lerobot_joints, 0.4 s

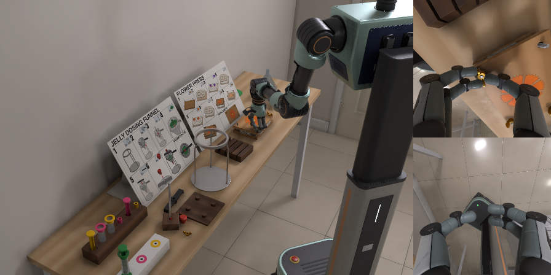R joints -31 42 111 37 -75 154, 272 -391 107, 1 2 -100, -76 -64 -2, 19, tips 0 -18 129, 12 17 130, -12 18 131. L joints 10 0 72 0 -83 -170, 468 233 49, 0 0 -100, 98 18 0, 5, tips 0 12 129, 12 -15 130, -12 -6 130. Torso joints 914. Base. Camera -1193 1030 1229, 79 -26 -56, -31 -95 1
{"right_j1.pos": -31.1, "right_j2.pos": 41.9, "right_j3.pos": 111.3, "right_j4.pos": 36.9, "right_j5.pos": -74.6, "right_j6.pos": 154.2, "right_grip.pos": 15, "right_thumb_x.pos": 0.0, "right_thumb_y.pos": -18.4, "right_thumb_z.pos": 129.2, "right_index_x.pos": 11.5, "right_index_y.pos": 16.9, "right_index_z.pos": 130.2, "right_middle_x.pos": -11.5, "right_middle_y.pos": 17.7, "right_middle_z.pos": 130.6, "left_j1.pos": 10.3, "left_j2.pos": -0.4, "left_j3.pos": 72.4, "left_j4.pos": -0.1, "left_j5.pos": -82.5, "left_j6.pos": -169.6, "left_grip.pos": 4, "left_thumb_x.pos": 0.0, "left_thumb_y.pos": 12.0, "left_thumb_z.pos": 129.4, "left_index_x.pos": 11.5, "left_index_y.pos": -14.7, "left_index_z.pos": 130.4, "left_middle_x.pos": -11.5, "left_middle_y.pos": -5.6, "left_middle_z.pos": 129.8, "t1.pos": 914.2, "forward.pos": 0.0, "left.pos": 0.0, "turn_left.pos": 0.0}

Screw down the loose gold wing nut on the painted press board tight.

{"right_j1.pos": -31.0, "right_j2.pos": 41.9, "right_j3.pos": 111.3, "right_j4.pos": 36.9, "right_j5.pos": -74.6, "right_j6.pos": 154.1, "right_grip.pos": 15, "right_thumb_x.pos": 0.0, "right_thumb_y.pos": -18.3, "right_thumb_z.pos": 129.2, "right_index_x.pos": 11.5, "right_index_y.pos": 16.8, "right_index_z.pos": 130.2, "right_middle_x.pos": -11.5, "right_middle_y.pos": 18.1, "right_middle_z.pos": 130.5, "left_j1.pos": 10.5, "left_j2.pos": -0.3, "left_j3.pos": 72.0, "left_j4.pos": -0.2, "left_j5.pos": -82.5, "left_j6.pos": -169.5, "left_grip.pos": 10, "left_thumb_x.pos": 0.0, "left_thumb_y.pos": 16.1, "left_thumb_z.pos": 129.3, "left_index_x.pos": 11.5, "left_index_y.pos": -16.1, "left_index_z.pos": 130.4, "left_middle_x.pos": -11.5, "left_middle_y.pos": -10.1, "left_middle_z.pos": 130.3, "t1.pos": 914.2, "forward.pos": -0.1, "left.pos": 0.0, "turn_left.pos": 0.0}
